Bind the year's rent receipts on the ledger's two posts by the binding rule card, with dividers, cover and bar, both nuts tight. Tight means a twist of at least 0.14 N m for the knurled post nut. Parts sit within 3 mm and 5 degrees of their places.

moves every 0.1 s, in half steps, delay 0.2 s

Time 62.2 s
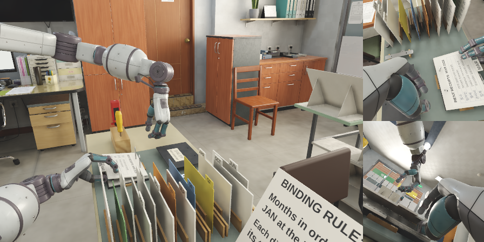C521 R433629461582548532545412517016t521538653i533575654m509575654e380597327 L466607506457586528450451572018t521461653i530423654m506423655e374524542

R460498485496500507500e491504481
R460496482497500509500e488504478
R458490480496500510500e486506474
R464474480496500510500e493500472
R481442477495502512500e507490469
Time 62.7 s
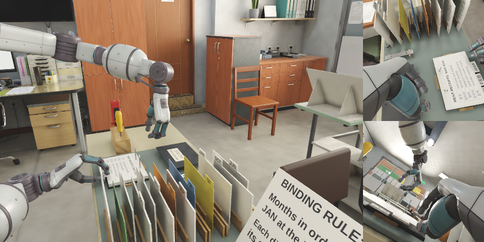C521 R424629457578554532550416520014t522541653i533575654m509575654e378598322 L465607506457586528450451572018t521461653i530423654m506423655e374524542

R502414474495502512500e520480467
R517394472495500514500e531470463
R526394466494500519500e537464463
R535398453491500522500e542458457
R544408440490502526500e545450452
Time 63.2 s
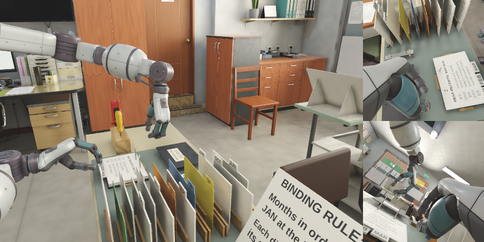C521 R422611451571564529560423524013t522541653i533575654m509575654e381594314 L465607506457586528450451572018t521461653i530423654m506423655e374523542

R550420429487502532500e546442444
R554426422487500534500e547432440
R556438416486500536500e544426435
R557448411486500536500e540422433
R559456410486502536500e533420429
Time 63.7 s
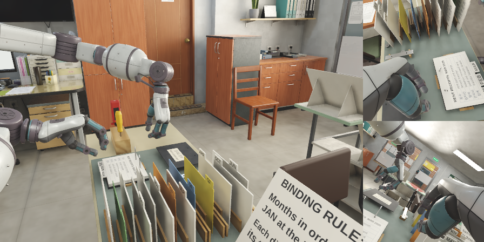C521 R433590433552583521577444531013t522541653i533575654m509575654e392580301 L466607506457586528450451572018t521461653i530423654m506423655e374523542

R559464404486502533500e524420427
R559472402487500532500e511424423
R557480400490500529500e501428422
R556488399490500526500
R553496396491502522500
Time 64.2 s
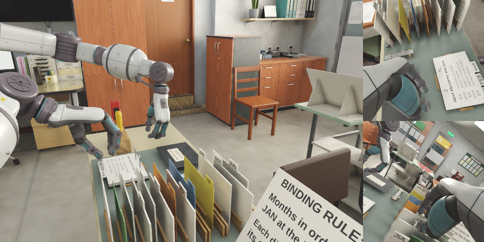C521 R447581409526596510589472536013t521541653i533575654m509575654e399561282 L465607506457586528450451572018t521461653i530423654m506423655e374524542

R553504396492502520500
R551510398494500519500e471452435
R549514403494500516500e472454442
R545518411495500514500
R534532428495500512500
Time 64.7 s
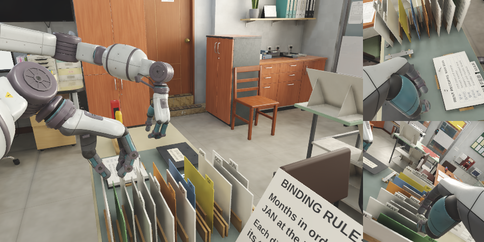C521 R459581382508600503592492537013t521541653i533575654m509575654e394547263 L466607506457586528450451572018t521461653i530423654m506423655e374524542

R526542445497500509500
R514552470
R505550488
R500534500
R499512501499500499500
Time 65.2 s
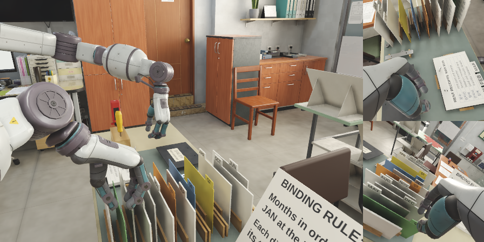C521 R466591368500600501593500538013t521541653i533575654m509575654e388543255 L466607506457586528450451572018t521461653i530423654m506423655e374523542

hold
hold
R499520499
R499536499
R499548499e493514502
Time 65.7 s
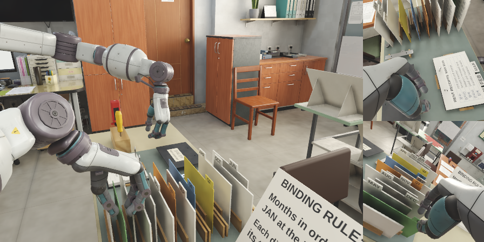C521 R466594368500600500593500538013t521541653i533575654m509575654e387545256 L465607506457586528450451572018t521461653i530423654m506423655e374523542

R500544500e496512502
R499544499e493514502
R497542500
R500524500
hold
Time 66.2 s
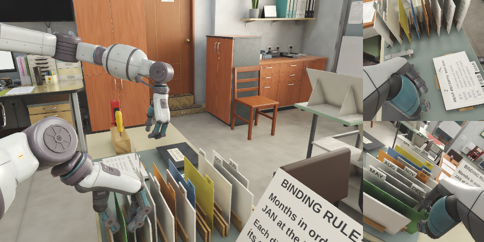C521 R466606368500600500593500537013t521541653i533575654m509575654e386548256 L465607506457586528450451572018t521461653i530423654m506423655e374524542

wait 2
Rt500502500i500497500m500497500
Rt500504500i500496500m500495500
Ri500495500m500495500
Rt500504500i500495500m500495500
Rt500503500i500495500m500495500
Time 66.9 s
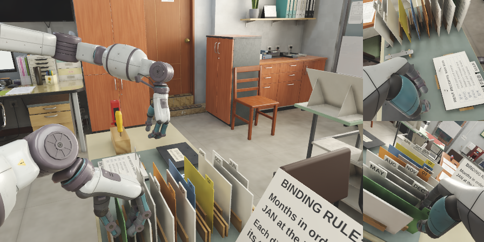C521 R466608368500600500593500537010t522543653i533573655m509572655e385550256 L466607506457586528450451572018t521461653i530423654m506423655e374524542

Rt500503500i500495500m500495500
Rt500504500i500496500
Rt500504499i500498499m500498499
R500502500t501514495i499494497m499494496
Rt503523490i497490495m499489493
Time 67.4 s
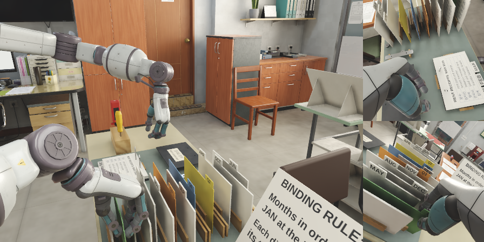C521 R466608368500600500593500537000t522546653i534566655m509566655e385550256 L466607506457586528450451572018t521461653i530423654m506423655e374524542

Rt503525490i497488495
Rt503524490i497488495m499488494
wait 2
R501500501
hold
R500492500
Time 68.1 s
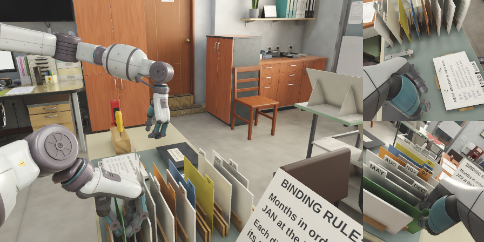C521 R466608368500600500593500537000t522549652i533566654m510566654e385550256 L466607506457586528450451572018t521461653i530423654m506423655e374524542

R500480500
R500464500
R500450500
R497436509
R492430523e524476509
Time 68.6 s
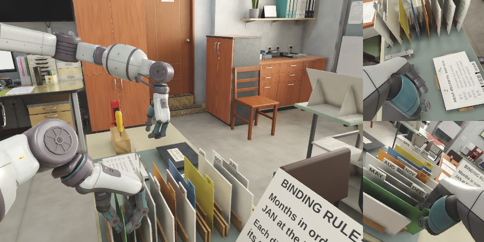C521 R466604368500600500593500537000t522549652i533566654m510565654e386548256 L466607506457586528450451572018t521461653i530423654m506423655e374524542

R481442550e534488526
R469468580e543508548
R460490602e549528567
R459498609e551534577
R460498608e547532582
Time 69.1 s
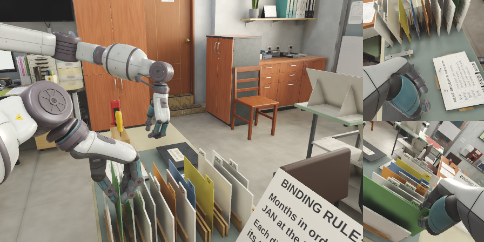C521 R462590377500600500593499537000t522549652i533566654m510565654e392545261 L465607506457586528450451571018t521461653i530423654m506423655e374523542

R457498608e546530586
R456498606e542528590
R456502606e539530593
R457500608e536526599
R457500608e534524602
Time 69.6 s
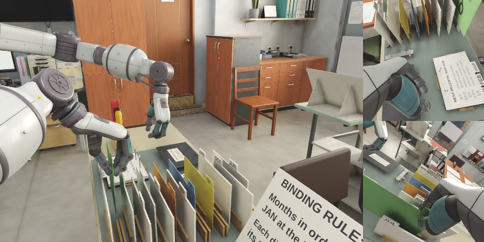C521 R451590404500600500593500538000t522549652i533566654m510565654e404554282 L465607506457586528450451572018t521461653i530423654m506423655e374524542

R457500602503500494500e525524594
R460500594507500487500e514526582
R463504575510500477500e501530558
R471506552513500468500e490530532
R477508533514500464500
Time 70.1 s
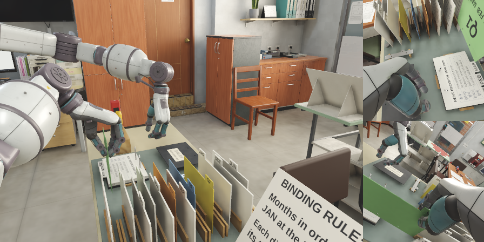C521 R441590431504600501593496537000t522549652i533566654m510565654e411560306 L466607506457586528450451572018t521461653i530423654m506423655e374524542

R481508523516498463500
R482510522516498463500
R485512519516500463500
R485510519516500463500e476528499
R485512519514500464500
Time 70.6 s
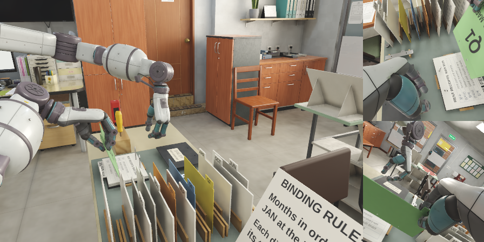C521 R436592441533593513587464535000t522549652i533566654m510565654e407568310 L466607506457586528450451572018t521461653i530423654m506423655e374524542

R487512517514498464500
R487516517513498466500
R489516517514500467500e478526507
R489516517514500467500e481524512
R491518516513500468500e481524512
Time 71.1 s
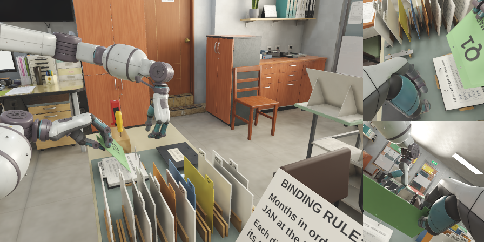C521 R434594447560576524571435529000t522549652i533566654m510565654e401576311 L465607506457586528450451572018t521461653i530423654m506423655e374524542

R491522516512498470500e481524515
R492520517512498470500e485520516
R494520516513500471500e485518519
R494524516512500473500
R496522516510498474500
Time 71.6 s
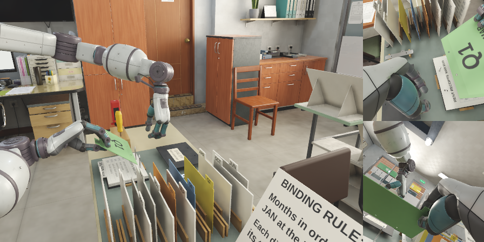C521 R432597451578554532550416520000t522549652i533566654m510565654e396582315 L466607506457586528450451572018t521461653i530423654m506423655e374523542

R498526514512498475500
R498528514510500477500
R499530516510500477500
R501532514510500477500e494512536
R501536514511498480500
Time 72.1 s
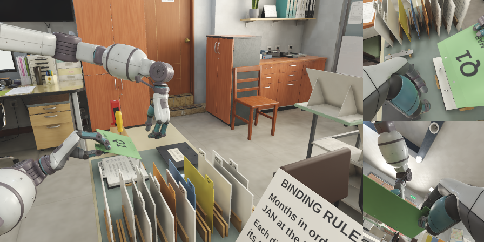C521 R432602455588531536529405511000t522549652i533566654m510565654e393587321 L466607506457586528450451572018t521461653i530423654m506423655e374523542

R502534515511498480500
R502532515511500480500
R501530514509500481500
R499522510507500487500
Rm497487493
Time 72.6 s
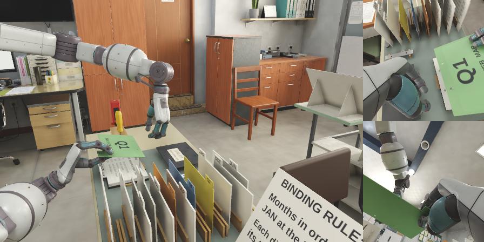C521 R432610459592510539510401502000t522549652i533566654m510565654e390590331 L466607506457586528450451572018t521461653i530423654m506423655e374523542

hold
hold
R500500500m500488494
R501508501499500499500
R503522503496502496500
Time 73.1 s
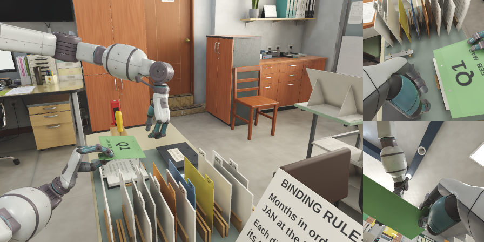C521 R432612461592504539504400499000t521549652i533566654m507565654e389591335 L466607506457586528450451572018t521461653i530423654m506423655e374523542

R501526501494504495500
hold
hold
hold
hold
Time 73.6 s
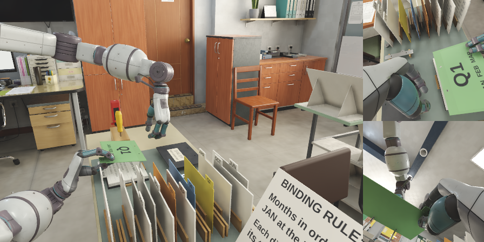C521 R433616461593502537502400502000t522549652i533566654m509566654e387593337 L466607506457586528450451572018t521461653i530423654m506423655e374524542

R500502500503500500500
R501504501
R499504501503500500500
R499502501503500500500
R500506500
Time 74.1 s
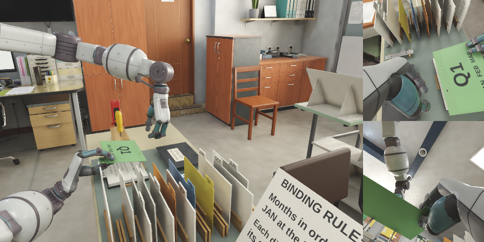C521 R433616461593502537502400501000t522549652i533566654m509566654e387593337 L466607506457586528450451572018t521461653i530423654m506423655e374524542

R500510500501500499500
R500514500
R499514501i498489496m498487493e499502510
R500510500e500500508
hold
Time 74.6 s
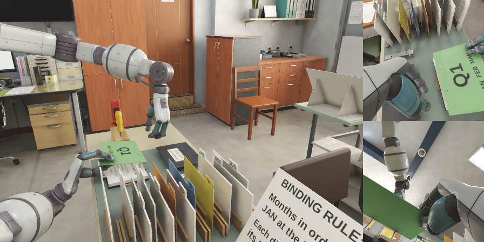C521 R433618461593501537501400499000t522549652i533566654m509566654e386594339 L466607506457586528450451572018t521461653i530423654m506423655e374524542

hold
hold
R500516500497502506500
R503532500495502512500
R501534501494500519500
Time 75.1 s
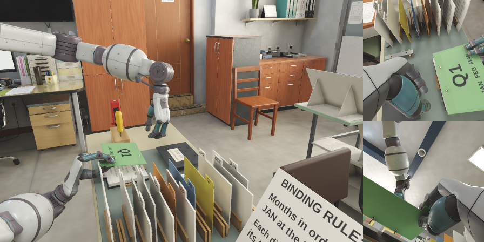C521 R433619461593501537501400499000t522549652i533566654m509566654e386594339 L465607506457586528450451572018t521461653i530423654m506423655e374524542

R503522500491500524500
R503512500487500532500e506494467
R503508500484500535500e509492464
R503504500487500532500e507494469
R501504499491500524500
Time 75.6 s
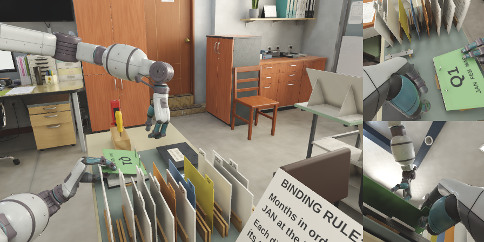C521 R433627461591520536519402507000t522549652i533566654m509566654e384595336 L466607506457586528450451572018t521461653i530423654m506423655e374523542

R501502501495500514500
hold
R500500500
hold
Rt503518493i498492496m499491495
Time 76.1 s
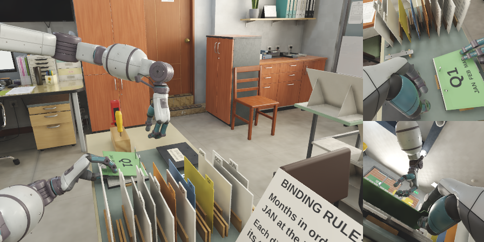C521 R433628461586538534536408514000t522549652i533565654m509565654e385594331 L465607506457586528450451572018t521461653i530423654m506423655e374523542

R500500500499500501500t501506498i500497499m500497499
R500500500497500506500t500499500i500501500m500501500
R500498500497500506500
R500498500497500506500i500501500m500501500
R500498500497500506500t500500499i500501500m500501500
R500498500499500507500t500498500i500503500m500503500
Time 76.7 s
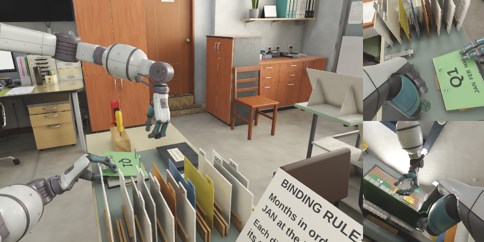C521 R433628461585541533538409515000t522546653i533566654m509567654e385594330 L466607506457586528450451572018t521461653i530423654m506423655e374524542

R500498500499498507500t500494500i500510501m500509500
R499498499497498506500t500493500i500508500
R497498497497500506500t500496500i500505500m500505500
R491498495497500506500
R478498491496500507500e498500487
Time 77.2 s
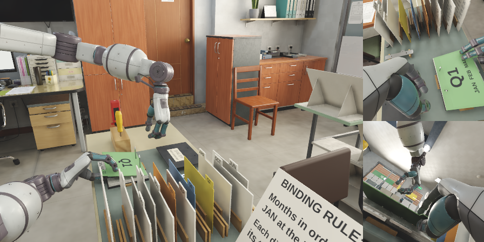C521 R433628461582546533543411517013t522541653i533574655m509574654e386593328 L466607506457586528450451572018t521461653i530423654m506423655e374524542

R464500486496500507500e494502483
R457500485497500506500e489506482
R455500483497500506500e485508481
R457498482499500507500e485508481
R458492480497500509500e488506478
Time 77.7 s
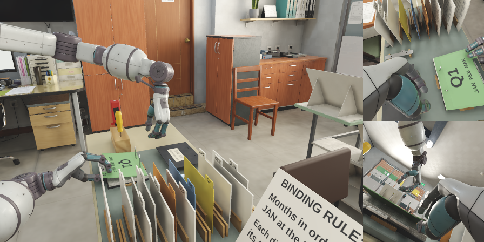C521 R426628458579552532548414519016t522539653i533575655m509575654e384594325 L466607506457586528450451572018t521461653i530423654m506423655e374523542

R470468480496500510500e498498473
R486438479495500512500t500501500e512486470
R513408480493502513500t500502500e529472469
R532396483495502514500e539464476
R558396488492500517500e549456483
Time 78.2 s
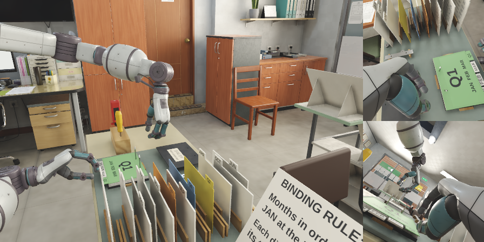C521 R418622453575559530555419522015t522539653i533575655m509575654e383594318 L465607506457586528450451572018t521461653i530423654m506423655e374524542

R576406494491500522500e558448491
R592418501490500526500e562442500
R601428503488502530500e564438507
R608436507487500532500e564434513
R612446508487500532500e564430519
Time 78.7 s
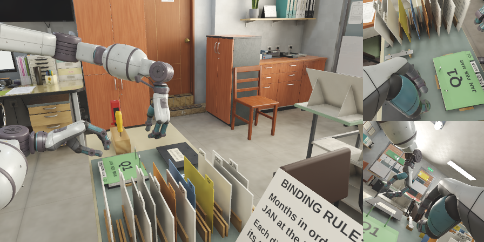C521 R432598451563573525568432527014t522541653i533575655m509575654e396582314 L465607506457586528450451572018t521461653i530423654m506423655e374524542

R615452508487500532500e562428522
R618456508488500530500e559428525
R619462504490500532500e553428525
R620470500490502532500e548430528
R622474495490502529500e541434530
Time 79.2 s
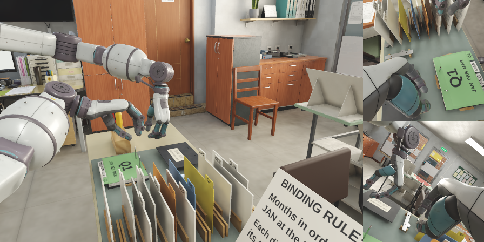C521 R460585452541590516583456534014t522541653i533575655m509575654e412564320 L466607506457586528450451572018t521461653i530423654m506423655e374523542

R623484491488500527500e535438533
R621496484490500526500e530446533
R622506477492500523500e525452534
R616514474492500520500e521460536
R608522475492502517500e516466542
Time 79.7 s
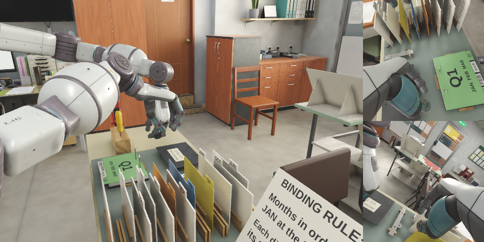C521 R489580451516599506591483537014t522541653i533575655m509575654e423547328 L465607506457586528450451572018t521461653i530423654m506423655e374523542

R587534480493502513500
R566548482496500510500
R535558489
R512560492
R500540497
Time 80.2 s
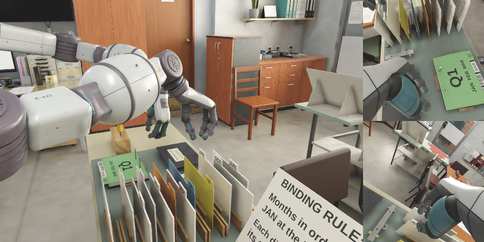C521 R513586446500600500593500538014t522541653i533575655m509575654e426540339 L466607506457586528450451572018t521461653i530423654m506423655e374523542

hold
hold
R500504500
R500508500
R501520501
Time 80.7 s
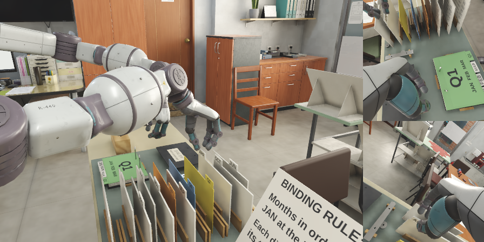C521 R515593445500600501593500538014t522541653i533575655m509575654e425543340 L466606506457586528450451572018t521461653i530423654m506423655e374523542

R501536501
R500548500
R500548500e495514506
R500546500
R499540499
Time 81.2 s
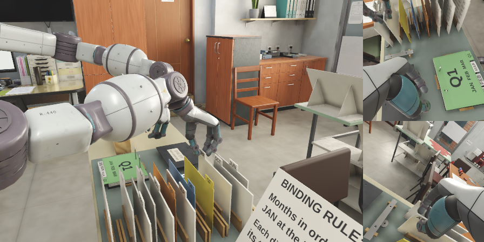C521 R515600446500600500593500538014t522541653i533575655m509575654e424546341 L465607506457586528450451572018t521461653i530423654m506423655e374524542

R499526499
hold
hold
hold
Ri500498500m500499500
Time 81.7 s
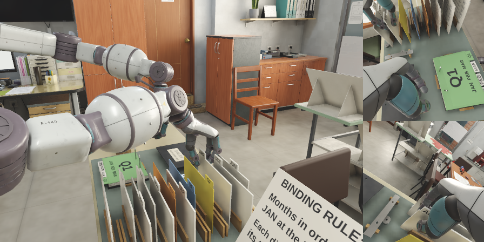C521 R515608445500600500593500537014t522541653i533575655m509575654e422548342 L466607506457586528450451572018t521461653i530423654m506423655e374523542

Rt500503500i500495500m500495500
hold
Rt500504500i500495500m500495500
Rt500503500i500495500m500495500
Rt500503500i500495500m500495500
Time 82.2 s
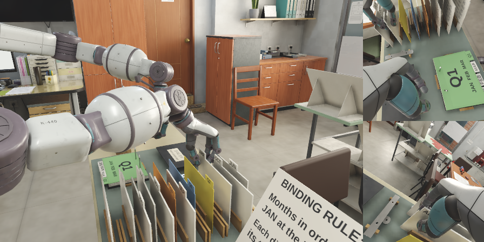C521 R515608445500600500593500537008t522543653i533571655m509571654e422548342 L466607506457586528450451572018t521461653i530423654m506423655e374523542

Rt500503500i500495500m500495500
Rt500504499i500498499m500499499
Rt501515495i498494497m499495497
Rt503524490i497490495m499491494
Rt503525490i497488495m499489494
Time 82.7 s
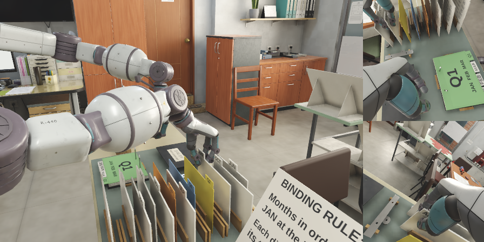C521 R515608445500600500593500537001t522545653i534566655m509567655e422548342 L466607506457586528450451572018t521461653i530423654m506423655e374523542

R501500501t503524490i498487495m499488494
hold
hold
hold
hold
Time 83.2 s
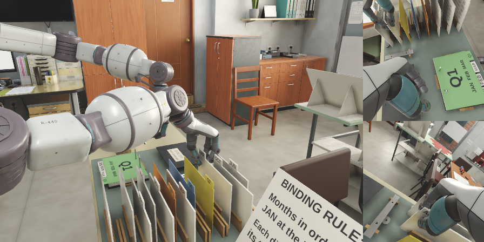C521 R515608445500600500593500537000t522548652i534566655m510566654e422548342 L466607506457586528450451572018t521461653i530423654m506423655e374523542

R500496500
R500486500
R500470500
R500452500
R500438500
R497426509e515464498
R492420517e517458505
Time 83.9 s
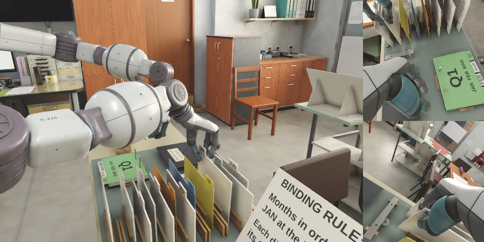C521 R515603446500600501593500537000t522548652i534566654m510567654e423547341 L466607506457586528450451572018t521461653i530423654m506423655e374523542

R488408530e518454516
R486402539e517454526
R483394545e517448535
R478394548499502499500e515448533
R464402545501502493500
